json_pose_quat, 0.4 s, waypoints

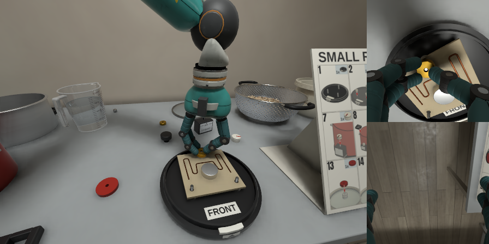R 439 -375 300, 0 0 -100, 71 71 0, 126, tips 0 -75 146, 12 74 147, -12 74 147. L 418 169 60, -1 0 -100, 24 -97 0, 7, tips 0 9 142, 12 -16 146, -12 -14 146. Base. Head 36 29. Camera 181 53 273, 71 51 -48, 59 -81 0
{"right": {"position": [0.439, -0.375, 0.300], "rotation": [0.001, -0.384, -0.923, 0.001], "gripper": 0.126, "thumb": [0.000, -0.075, 0.146], "index": [0.012, 0.074, 0.147], "middle": [-0.012, 0.074, 0.147]}, "left": {"position": [0.418, 0.169, 0.060], "rotation": [0.001, -0.993, -0.122, 0.006], "gripper": 0.007, "thumb": [0.000, 0.009, 0.142], "index": [0.012, -0.016, 0.146], "middle": [-0.012, -0.014, 0.146]}, "base": [0.000, 0.000, 0.000], "head": [0.626, 0.505]}

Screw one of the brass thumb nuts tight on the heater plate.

{"right": {"position": [0.440, -0.375, 0.300]}, "left": {"position": [0.417, 0.169, 0.056], "rotation": [0.001, -0.935, 0.354, 0.004], "gripper": 0.015, "thumb": [0.000, 0.016, 0.145], "index": [0.012, -0.015, 0.146], "middle": [-0.012, -0.015, 0.146]}, "head": [0.625, 0.505]}
